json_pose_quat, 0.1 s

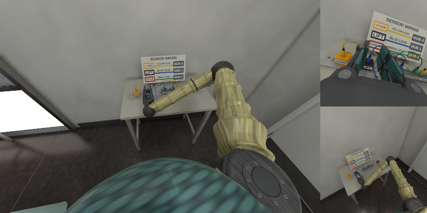R 786 -238 122, 95 -31 0, -31 -95 0, 30. Base. Camera 122 -35 668, 61 -29 -74, -43 -90 0
{"arm": {"position": [0.786, -0.238, 0.122], "rotation": [0.111, 0.698, -0.114, 0.698], "gripper": 0.030}, "base": [0.000, 0.000, 0.000]}

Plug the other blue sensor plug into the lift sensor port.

{"arm": {"position": [0.762, -0.230, 0.163], "gripper": 0.070}}
